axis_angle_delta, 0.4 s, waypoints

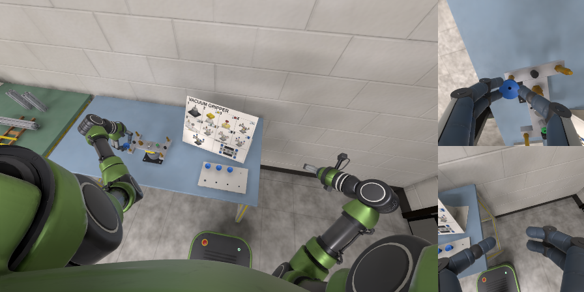R 444 -329 332, 59 -13 -80, -20 -98 1, 44, tips 0 -31 129, 12 30 131, -12 30 131. L 502 590 167, -5 4 -100, 94 -34 -6, 22, tips 0 19 144, 12 -20 145, -12 -20 146. Base. Camera 100 14 968, 51 9 -85, 18 -98 0

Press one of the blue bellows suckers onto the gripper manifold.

right position: -0.1 0.0 0.0; rotation: 0.81 -0.58 -0.08 0.1; gripper: 4.4; thumb: 0.0 0.0 0.0; index: 0.0 0.0 0.0; middle: 0.0 0.0 0.0
left position: 0.0 0.1 0.2; rotation: 0.90 0.43 0.06 0.2; gripper: 1.0; thumb: 0.0 0.0 0.0; index: 0.0 0.0 0.0; middle: 0.0 0.0 0.0
base: 0.0 0.0 0.0
